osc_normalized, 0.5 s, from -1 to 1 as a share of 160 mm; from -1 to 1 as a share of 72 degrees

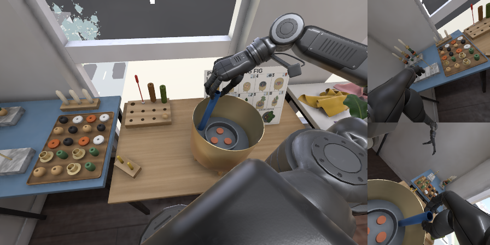R 297 -353 338, 19 14 -97, 33 92 20, 16, tips 15 32 124, 23 64 125, 7 63 125, -10 43 56, -22 42 51. L 371 402 339, 0 0 -100, -97 26 0, 96, tips 14 31 112, 21 -124 112, 4 -125 113, -13 -125 110, -29 -121 89. Base. Head -36 52. Camera 63 -44 676, 48 -36 -80, -59 -81 2

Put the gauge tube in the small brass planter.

[0.023, 0.059, -0.031, -0.045, 0.014, 0.000, 0.98, 0.000, 0.000, 0.000, 0.000, 0.000, 0.000, 0.000, 0.000, 0.000, 0.000, 0.000, 0.000, 0.000, 0.000, 0.000, 0.000, 0.000, 0.000, 0.000, 0.000, 0.000, -1.00, 0.000, 0.000, 0.000, 0.000, 0.000, 0.000, 0.000, 0.000, 0.000, 0.000, 0.000, 0.000, 0.000, 0.000, 0.000, 0.000, 0.000, 0.000, 0.000, 0.000]
